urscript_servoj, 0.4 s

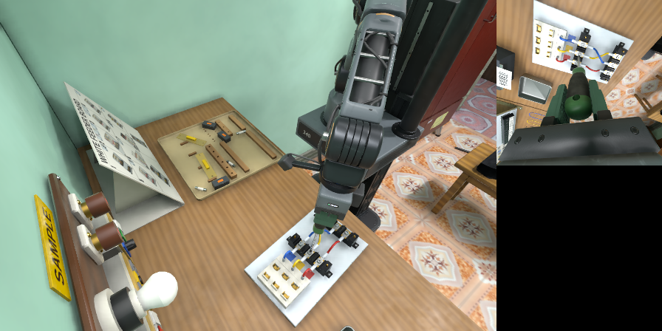R joints -34 29 87 -1 64 89, 479 278 1015, 1 -1 -100, -82 -57 0, 31. Torso joints 498. Base. Camera 796 447 1484, -41 -56 -72, -81 58 0
servoj([-0.5929, 0.5094, 1.5148, -0.0191, 1.1160, 1.5604])
rq_move(171)
set_torso([0.498])
set_base([0.000, 0.000, 0.0000])

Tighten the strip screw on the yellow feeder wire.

servoj([-0.5879, 0.4955, 1.5374, -0.0098, 1.0976, 0.5721])
rq_move(196)
set_base([0.000, 0.000, 0.0004])
